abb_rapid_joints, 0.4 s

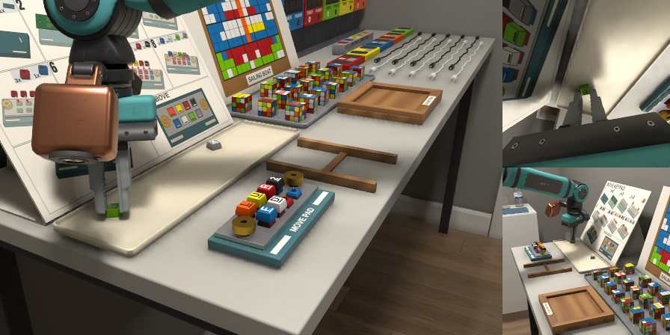R joints -51 23 85 12 74 -104, 535 648 25, -18 10 -98, -49 -87 0, 16. Camera 20 819 293, 74 -54 -40, -59 -81 -1
MoveAbsJ [-50.5,22.5,85.2,12.2,74.5,-103.5], vmax, fine, tool0;
g_MoveTo 15.5;

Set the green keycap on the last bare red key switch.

MoveAbsJ [-50.5,22.0,84.3,12.1,75.8,-102.2], vmax, fine, tool0;
g_MoveTo 13.1;
